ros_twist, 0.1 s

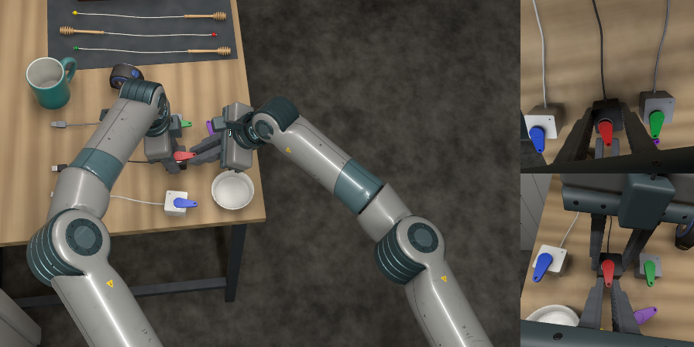R 725 315 36, 7 57 -82, 100 -1 8, 13. L 727 365 20, 2 -18 -98, 99 12 0, 44. Camera 80 270 1430, 40 -6 -91, 2 -100 7

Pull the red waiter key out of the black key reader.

right_twist: {linear: {x: 0.002, y: -0.005, z: 0.030}, angular: {x: 0.00, y: 0.00, z: 0.00}}
right_gripper: {position: 0.000}
left_twist: {linear: {x: 0.000, y: 0.000, z: 0.000}, angular: {x: 0.00, y: 0.00, z: 0.00}}
left_gripper: {position: 0.034}
